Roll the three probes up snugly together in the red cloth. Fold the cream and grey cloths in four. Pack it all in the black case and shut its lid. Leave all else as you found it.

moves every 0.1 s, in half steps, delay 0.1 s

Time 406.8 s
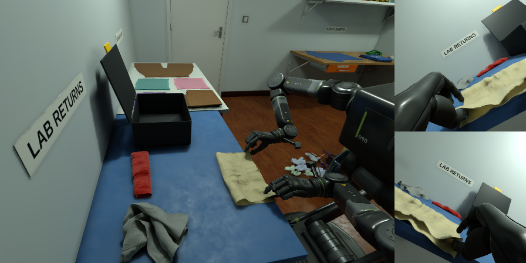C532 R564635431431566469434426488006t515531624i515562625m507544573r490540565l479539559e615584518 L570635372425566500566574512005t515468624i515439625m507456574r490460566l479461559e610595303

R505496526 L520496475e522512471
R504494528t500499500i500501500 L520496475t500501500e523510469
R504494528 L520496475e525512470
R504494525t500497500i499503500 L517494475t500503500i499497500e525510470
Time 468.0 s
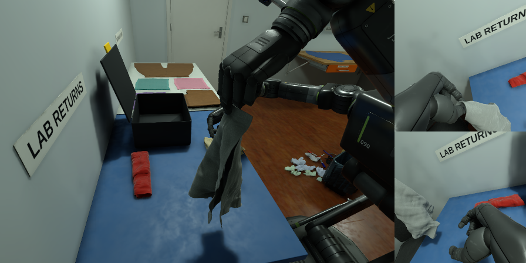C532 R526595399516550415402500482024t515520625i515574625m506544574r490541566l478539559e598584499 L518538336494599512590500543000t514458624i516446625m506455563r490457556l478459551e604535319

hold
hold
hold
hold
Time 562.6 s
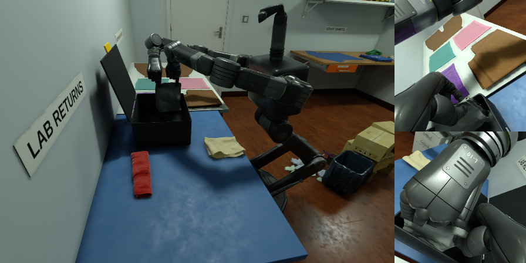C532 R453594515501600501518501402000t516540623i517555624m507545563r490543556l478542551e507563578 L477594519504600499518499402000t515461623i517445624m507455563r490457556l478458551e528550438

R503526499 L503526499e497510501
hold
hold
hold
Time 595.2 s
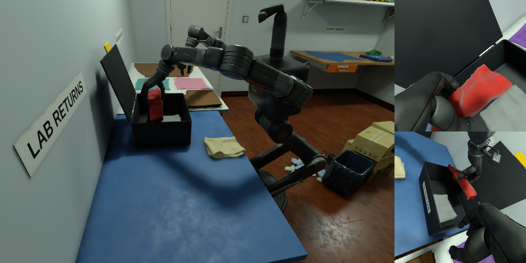C532 R488581538500600500443500418024t515520624i515574626m507543574r490540566l478539560e537559623 L455597476513599502598487514053t516485625i521417625m504417625r487418622l472421609e535539427

L499532521e488512523
L502540508
L503546499
R504498498 L504548498
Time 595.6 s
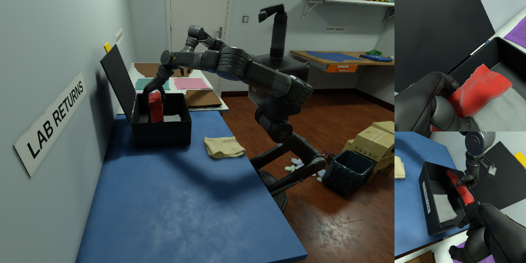C532 R488581539500600500443499418024t515520624i515574626m507543574r490540566l478539560e537559623 L455605480514599501598486514053t516485625i521417625m504417625r487418622l472421609e533541431

L502548497
L501544498
L503528499
L503510499
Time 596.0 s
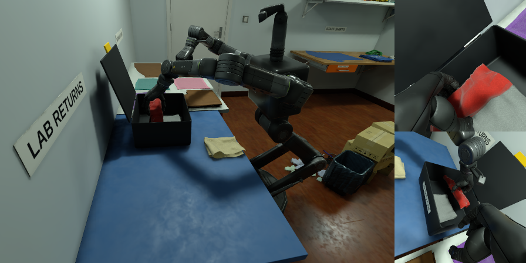C532 R488581539500600500443500418024t515520624i515574626m507543574r490540566l478539560e537559623 L455614479514599502598486514053t516485625i521417625m504417625r487419622l472421609e531546430

hold
hold
hold
hold
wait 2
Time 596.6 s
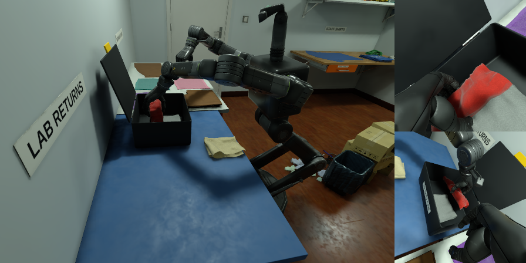C532 R488581539500600500443500418024t515520624i515574626m507543574r490540566l478539560e537559623 L455615479514599502598486514053t516485625i521417625m504417625r487419622l472421609e531547430

L502498497501500498500
L501502498498500496500
L501508498497500493500
L500510500497500493500
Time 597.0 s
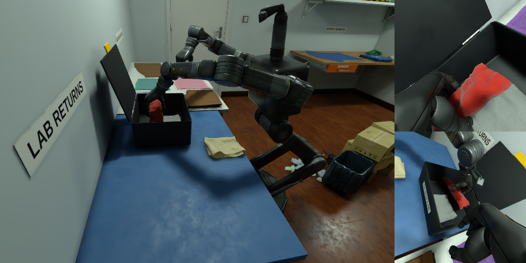C532 R488581538500600500443500418024t515520624i515574626m507543574r490540566l478539560e537559623 L455616479516599501598484514053t516485625i521417625m504417625r487419622l472421609e531547431

L500510500497502493500
L500508500496502495500
L503510499496502495500
L501510498496500495500
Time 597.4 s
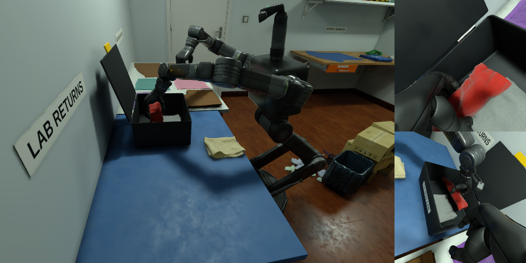C532 R488581539500600500443500418024t515520624i515574626m507543574r490540566l478539560e537559623 L454618480520598498597480514053t516485625i521417625m504417625r487419622l472421609e529550434

L500510500497500493500
L500508500497500493500
L500508500497500493500
L501510498494502494500
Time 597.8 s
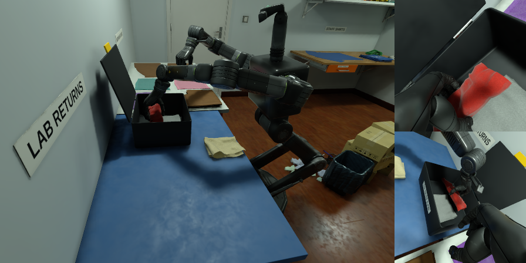C532 R488581539500600500443500418024t515520624i515574626m507543574r490540566l478539560e537559623 L454621480525597496596476514053t516485625i521417625m504417625r487419622l472421609e528552436

L501510498494502494500
L501510498496502495500
L500508500500500496500
L500508500e497506512
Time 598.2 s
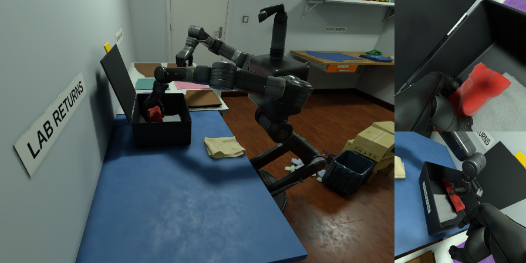C532 R488581539500600500443500418024t515520624i515574626m507543574r490540566l478539560e537559623 L454623479529596493595473514053t516485625i521417625m504417625r487419622l472421609e527555439

L501510498501500498500
L499508497499500497500
L499508497
L499508497499500497500
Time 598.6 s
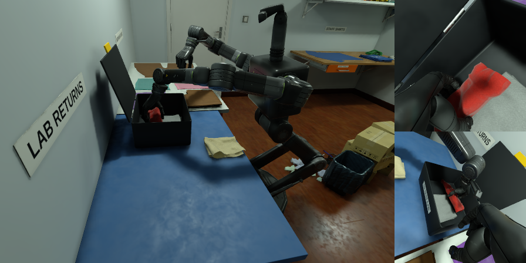C532 R488581539500600500443500418024t515520624i515574626m507543574r490540566l478539560e537559623 L454626480531595494594470514053t516485625i521417625m504417625r487419622l472421609e527556441

L499510497501500498500e494522506
L500510500502500497500e493528508
L501510498
L499508497500500500500
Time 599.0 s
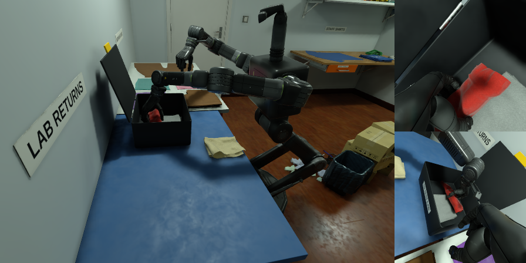C532 R488581539500600500443500418024t515520624i515574626m507543574r490540566l478539560e537559623 L453628479533594494594468514053t516485625i521417625m504417625r487419622l472421609e526560442

L495506497500500504500
L492502498499500509500e500512496
L493502496499500509500e500514493
L493504496499500509500
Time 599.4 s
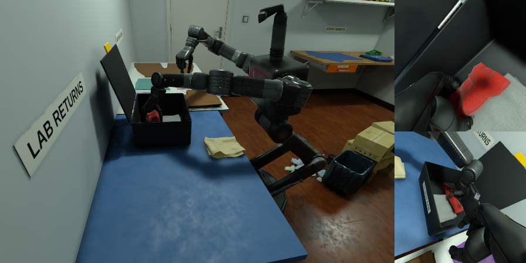C532 R488581539500600500443499418024t515520624i515574626m507543574r490540566l478539560e537559623 L452630479530595494595471514053t516485625i521417625m504417625r487419622l472421609e526562442

L493504496499500509500
L494502499501500510500
L493502496501498510500
L493502496501498510500
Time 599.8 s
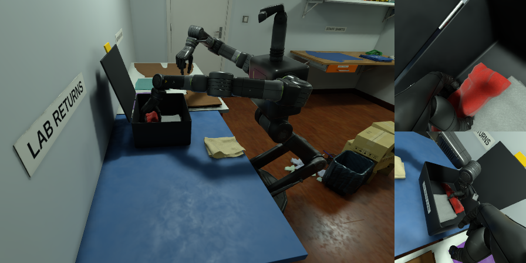C532 R488581539500600500443500418024t515520624i515574626m507543574r490540566l478539560e537559623 L450631479525597494596476513053t516485625i521417625m504417625r487419622l472421609e526563440

L493502496499500513500
L493502496500500516500
L495502497499500518500
L495504497499500518500
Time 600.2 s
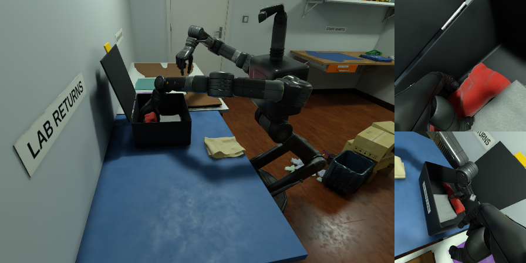C532 R488581539500600500443500418024t515520624i515574626m507543574r490540566l478539560e537559623 L447633478516599494598485514053t516485625i521417625m504418625r487419622l472421609e526563438

L495504497499500518500
L495504497500500516500
hold
hold
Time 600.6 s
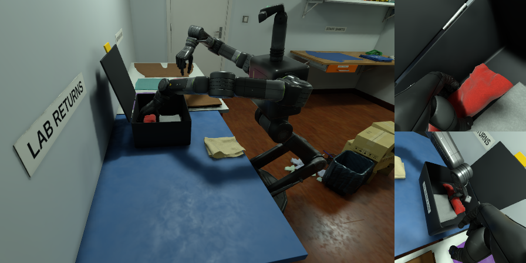C532 R488581539500600500443500418024t515520624i515574626m507543574r490540566l478539560e537559623 L446634478505600493599496514053t516485625i521417625m504418625r487419622l472421609e527562436

hold
hold
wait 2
L501498498501500505500
L501500498501500510500
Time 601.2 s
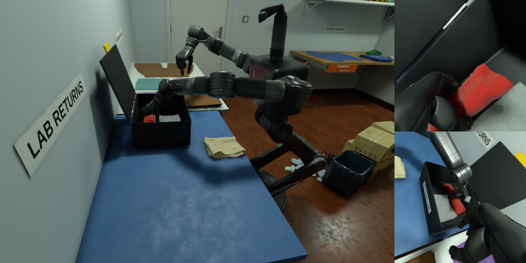C532 R488581539500600500443500418024t515520624i515574626m507543574r490540566l478539560e537559623 L446634478505600493599497514053t516485625i521417625m504418625r487419622l472421609e527562435

L499502497502500513500
L499502497501500514500e500510488
L499504497502500515500
L501502498503500514500
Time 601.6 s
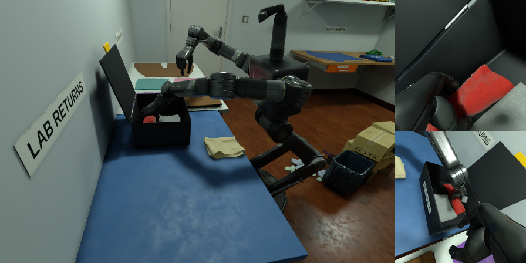C532 R488581539500600500443500418024t515520624i515574626m507543574r490540566l478539560e537559623 L445635478496600494599505514053t516485625i521417625m504418625r487419622l472421609e527562433

L501500498502500508500e502512489
hold
hold
hold
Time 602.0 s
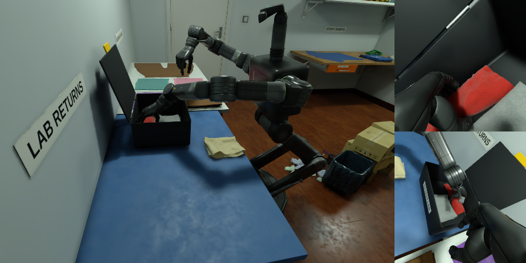C532 R488581539500600500443500418024t515520624i515574626m507543574r490540566l478539560e537559623 L444636478491599495598510514053t516485625i521417625m504418625r487419622l472421609e527564431

hold
L503498499502500501500
L504500498
L504500498503500499500
L504500498504500498500
hold
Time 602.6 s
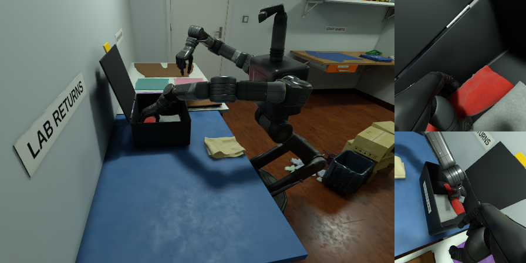C532 R488581539500600500443500418024t515520624i515574626m507543574r490540566l478539560e537559623 L444636478491600496598509515053t516485625i521417625m504418625r487419622l472421609e527564430

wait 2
Lt500479496
Lt500481497i500512499
L503498499m500505499
Lt500486498i500509499m500504500r500502500l500499500
L505498499t499497500i500504500m500501500r500499500l500496500
Lt499505500i500499500m500498500r500496500l500493500
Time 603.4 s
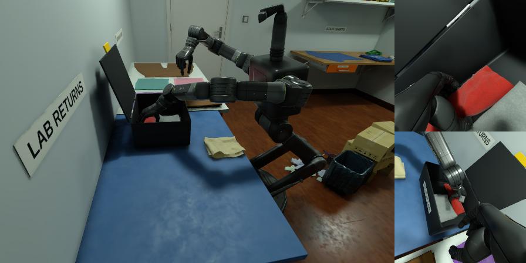C532 R488581539500600500443500418024t515520624i515574626m507543574r490540566l478539560e537559623 L445636478492600497599508515053t516485625i521417625m504418625r487419622l472421609e527565430

Lt499506500
Lt499506500m500498500
Lt500503500l500498500
L503498499t500500499l500499500
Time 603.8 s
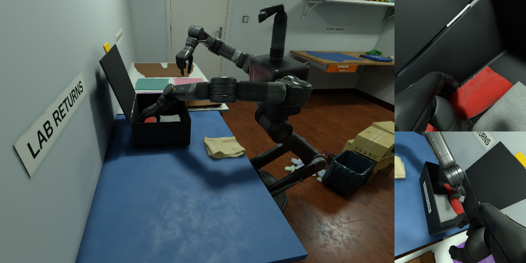C532 R488581539500600500443500418024t515520624i515574626m507543574r490540566l478539560e537559623 L445636478492600497599508515060t515491625i521416625m504416625r487415622l472414609e528565430

Lt500502500i500497500m500497500r500498500l500498500
Lt500502500l500498500
L504496500m500498500
hold
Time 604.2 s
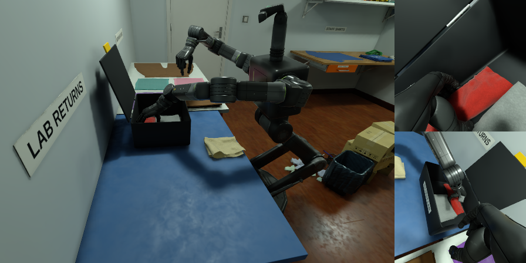C532 R488581539500600500443500418024t515520624i515574626m507543574r490540566l478539560e537559623 L445636478492600497599508515064t515492624i521414625m504413625r487414622l472411609e528565430

Lt500504500i500498500m500498500r500497500l501498499
hold
L504498498i500498500m500498500
Lt500501500l500499500
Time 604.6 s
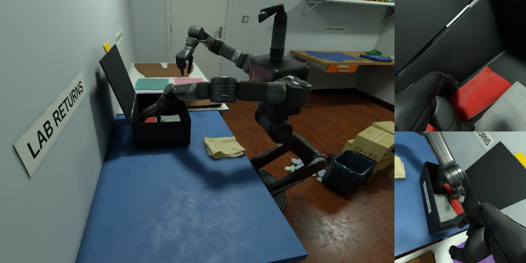C532 R488581539500600500443500418024t515520624i515574626m507543574r490540566l478539560e537559623 L445636478492600497599508515068t515495625i521412625m504412625r487411622l473410608e528564430

Lt500501500i500499500m500499500r500499500l500499500
L503494499
L503490499t500501500i500499500m500499500r500498500l500499500
L503486499m500499500
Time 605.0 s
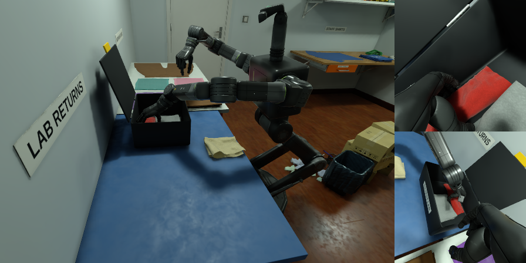C532 R488581539500600500443500418024t515520624i515574626m507543574r490540566l478539560e537559623 L446636478492600497599508515071t515496625i521411626m504410625r487410622l473408608e528564430

L504486498t500501500i500498500m500498500l500499500
L504486498t500501500
L504486500t500501500
L504480500t500501500l500499500
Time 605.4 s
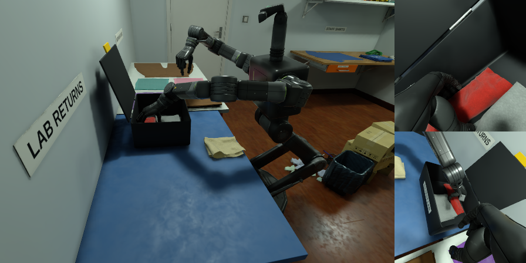C532 R488581539500600500443500418024t515520624i515574626m507543574r490540566l478539560e537559623 L446634478492600497599509515073t515497625i521409626m504409625r487409622l473407608e528563429

L506474501t500501500r500499500
L505470499501500498500
L505470499t500501500i500499500m500499500l500499500
L504470498501500498500e501482503
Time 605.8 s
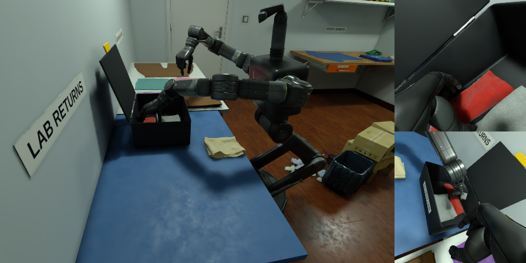C532 R488581539500600500443500418024t515520624i515574626m507543574r490540566l478539560e537559623 L446631478492600497599508515074t515498625i521409626m504409625r487408622l473407608e528561428

L505468499499502497500
L511458497500504496500
L516444496501506494500
L517438494503506495500
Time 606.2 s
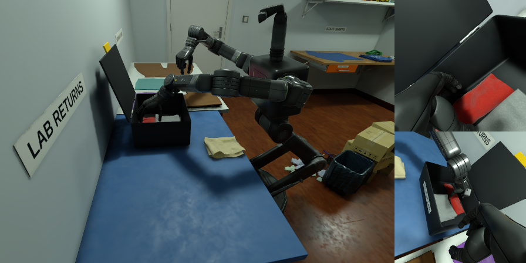C532 R488581539500600500443500418024t515520624i515574626m507543574r490540566l478539560e537559623 L447624478494600497599506513076t515499625i521408626m504408625r487408622l472406608e529557428

L518436497503506495500
L517438494504506493500e512468488
L519440495502510492500
L528446489500516496500
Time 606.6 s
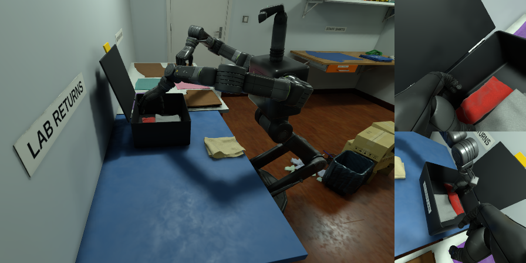C532 R488581538500600500443500418024t515520624i515574626m507543574r490540566l478539560e537559623 L451612478498600499600502510076t515499625i521408626m504408625r487408622l472406608e532551424

L536454482501524498500
L540458475500530500500
L540460475500532500500
L542460476500532500500
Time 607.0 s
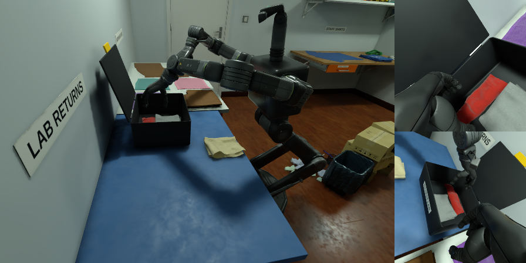C532 R488581539500600500443500418024t515520624i515574626m507543574r490540566l478539560e537559623 L456603475500600500600500495076t515499625i521408626m504408625r487408622l472406608e536547416

L541460478500530500500
L542460476500530500500
L541462478501528498500
L528474484501520498500e519496476
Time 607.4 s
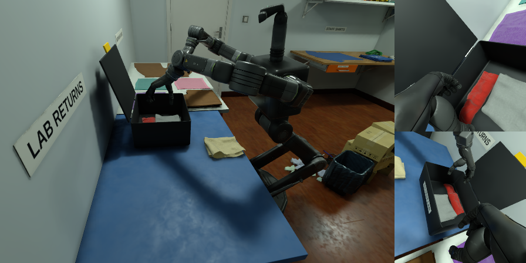C532 R488581539500600500443500418024t515520624i515574626m507543574r490540566l478539560e537559623 L464595471500600499597500474076t515499625i521408626m504408625r487408622l472406608e542546406

Le510492492
hold
hold
hold
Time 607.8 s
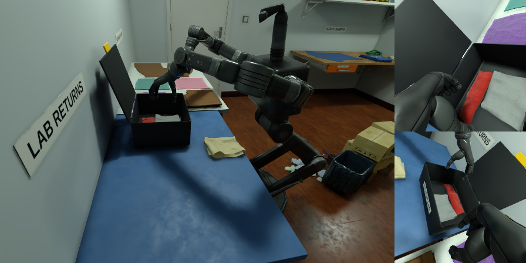C532 R488581538500600500443499418024t515520624i515574626m507543574r490540566l478539560e537559623 L467592469500600500594500466076t515499625i521408626m504408625r487408622l472406608e545544403

hold
hold
Lt500502500i499498500m500506499r501501500
Lt500506500i497493500m500526491r501517497l501507502
Lt500510499i495489499m501540473r501543480l504533500
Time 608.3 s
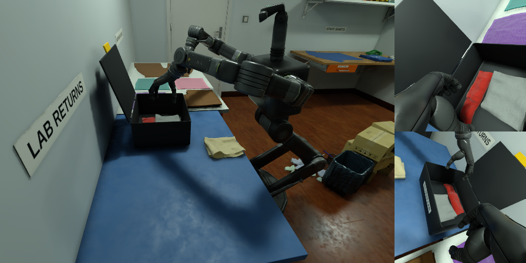C532 R488581539500600500443500418024t515520624i515574626m507543574r490540566l478539560e537559623 L467592469500600500594500466076t515499625i521407626m504409625r487408622l472406608e545544403

Lt500511498i495490498m502538460r502546460l507553480
Lm502521462r502530451l505544457
Lm501508478r502510467l502519458
Ll500501474
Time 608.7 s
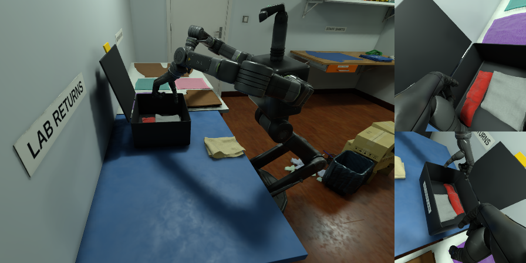C532 R488581539500600500443500418024t515520624i515574626m507543574r490540566l478539560e537559623 L467592469500600500594500466070t515511623i516396624m506455584r490459581l479461587e545544403

Lm500500497r500500496l500499492
Lm500500498l501500498
Ll501500498 B499501500
B493505500
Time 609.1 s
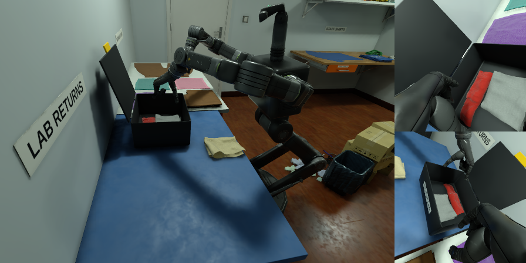C532 R488581539500600500443500418024t515520624i515574626m507543574r490540566l478539560e537559623 L467592469500600500594500466071t515512623i515396624m506456575r490460567l479462562e545544403

B482512500
Ll500499499 B470521500
B460528500
B453534501
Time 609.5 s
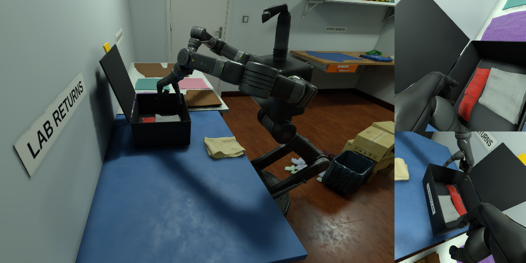C532 R494582536500600499443500418024t515520624i515574626m507543574r490540566l478539560e544558620 L473593466501600500594499466071t515512623i515396624m506457574r490460566l479461560e553544399

B448536501
B448536501
B452534500
B458530500
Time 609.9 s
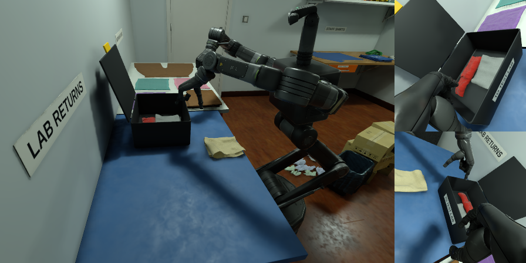C532 R518581524499600500443500418024t515520624i515574626m507543574r490540566l478539560e567559609 L498592454500600500594500466071t515512623i515396624m506457574r490460566l479461560e575544389

B466524500
B477516501
B489508500
hold
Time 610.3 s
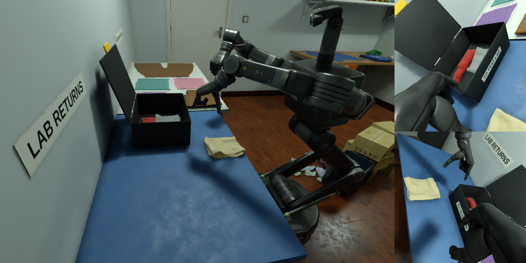C532 R535581516499600500443500418024t515520624i515574626m507543574r490540566l478539560e583559601 L515592446500600500594500466071t515512623i515396624m506457574r490460566l479461560e591545382

hold
hold
hold
hold
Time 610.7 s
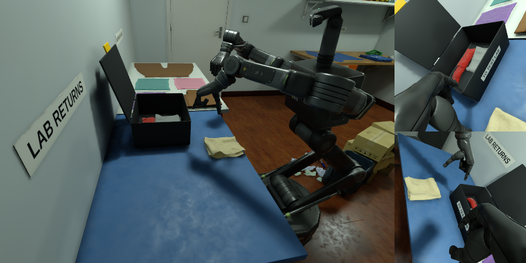C532 R534582517500600500443500418024t515520624i515574626m507543574r490540566l478539560e583559601 L514593447501600500594499466071t515512623i515396624m506457574r490460566l479461560e592545381

hold
hold
hold
hold
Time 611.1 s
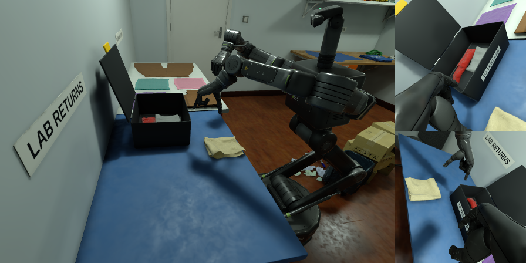C532 R535581517500600500443499418024t515520624i515574626m507543574r490540566l478539560e584559601 L515592447500600500594500466071t515512623i515396624m506457574r490460566l479461560e592544381

hold
hold
hold
R494514478498496499500t500499500i500501500 L518510497500508500500t500498501i500501500
R488530458498490499500t500498500i500502500 L534520494501516498500t500495502i500503501
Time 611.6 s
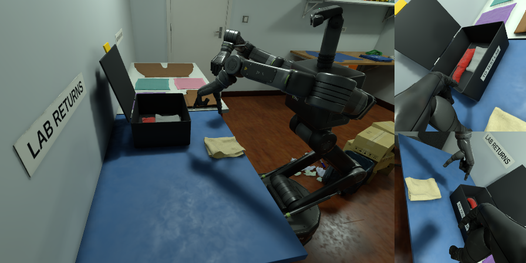C532 R535581516500600500443499418024t515520624i515574626m507543574r490540566l478539560e584559601 L515592447500600500594500466071t515512623i515396624m506457574r490460566l479461560e592544381

R483540443498486499500 L544530493500522496500
R483538443497486501500 L544528493500524496500t500494501i500501500
R483538446496488500500 L546530497500524496500t500497501
R482540448496488500500t501499500i500501500 L546528497501522498500t500493501i500506501m500500498r500500498l500500498
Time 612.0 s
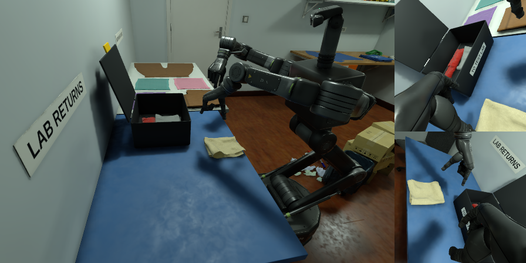C532 R531588507501600498450499414026t515518624i515576626m507543574r490540566l478539560e577560596 L521598446502600500589498454063t515507625i515400626m506457574r490460566l479461560e595548376

R483540446496488500500 L547528495499522497500t500497500i500499499m500499500r500500499l500500499
R483538446496488500500t500498500i500501500 L545528494499522497500m500500501
R483538446497488498500e467512462 L544528496500522496500t500500499m500500501r500500501l500500501e517516480
R483538446497486498500t500498500i500501500 L544528496500522496500t500498499i500498498e517514480
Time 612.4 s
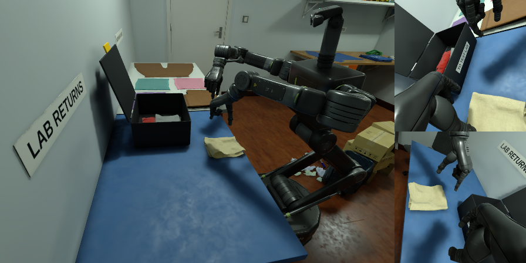C532 R527597496502600495458496409028t515517624i515577626m507543574r490540566l478539560e571564589 L531604445504600499580496440055t515502625i516407627m506456574r490460565l478461559e598552371

R483538446497486501500 L544526496500522496500t500497499i500503498
R483540446497488501500i500502500 L544528496500522496500t500496500
R482540448496488500500t500499500 L544530496502522497500t500494500i500501499
R483540446496488500500t500499500 L544530496501522498500t500494500i500505500
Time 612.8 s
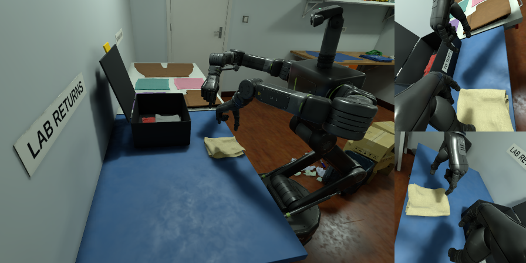C532 R524605485503600494466495406030t515516624i515578626m507543574r490540566l478539560e564566581 L539610445507600498570494429050t515498624i516410625m506456574r490460566l478461560e601555367

R482538448496486500500 L544528496499522497500t500495500
R484536449497488501500 L541526497499522497500t500496500i500505500
R489524468498492499500 L529516498t500494500i500505500m500500499r500500499l501500499
L513506501501506498500t500499500i500501500m500500499r501500500l501500500
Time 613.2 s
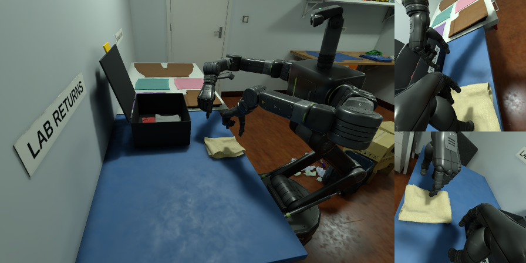C532 R520613475505600492474493404031t515515624i515579626m507543574r490540566l478539560e559572572 L547616444508600497559493419041t515492624i516415625m506456574r490460566l478461560e604560364

L503498502m500500501r500500501
R503496502 Lt500501500m500500501r500500501
hold
hold
